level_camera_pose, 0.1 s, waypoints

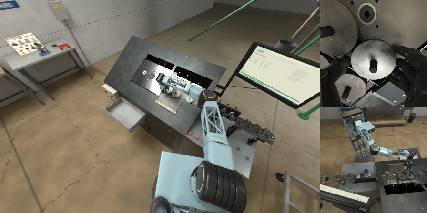R 96 876 928, 31 86 40, -95 31 7, 105, tips 0 -65 176, 30 61 179, 0 63 178, -30 62 179. Base. Camera 1938, 0 80 61, 100 0 0
R524719482531586540405531507105t500500500i500500500m500500500r500500500 B500500500

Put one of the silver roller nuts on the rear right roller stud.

R524719482531586540405531508104i500501500
